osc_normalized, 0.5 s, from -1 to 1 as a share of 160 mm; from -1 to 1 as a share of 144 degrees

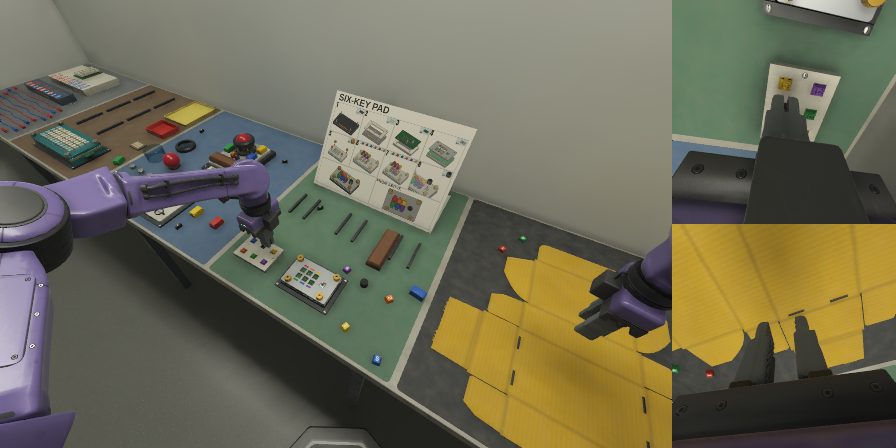R 333 -439 153, 0 0 -100, -77 64 0, 24. L 581 194 55, 0 0 -100, -86 50 0, 3. Base. Camera 129 2 637, 66 1 -75, 2 -100 0

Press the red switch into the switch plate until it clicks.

[0.000, 0.000, 0.000, 0.000, 0.000, 0.000, 0.49, -0.346, -0.514, -0.002, 0.001, -0.002, 0.004, 1.00, 0.000, 0.000, 0.000]
